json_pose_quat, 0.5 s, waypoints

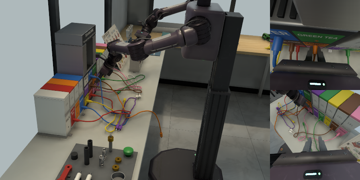R 439 -301 1016, 43 51 -74, 76 -64 0, 24. L 626 7 876, 54 0 -84, 0 -100 0, 14. Base. Camera 184 1608 1620, 11 -89 -44, -99 -15 5
{"right": {"position": [0.439, -0.301, 1.016], "rotation": [0.150, -0.846, -0.394, -0.326], "gripper": 0.024}, "left": {"position": [0.626, 0.007, 0.876], "rotation": [0.002, -0.960, 0.002, -0.281], "gripper": 0.014}, "base": [0.000, 0.000, 0.000]}

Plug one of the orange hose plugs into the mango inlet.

{"right": {"position": [0.440, -0.301, 1.014], "rotation": [0.150, -0.847, -0.394, -0.324]}, "left": {"position": [0.641, 0.007, 0.876], "rotation": [-0.005, -0.947, 0.004, -0.322], "gripper": 0.000}}
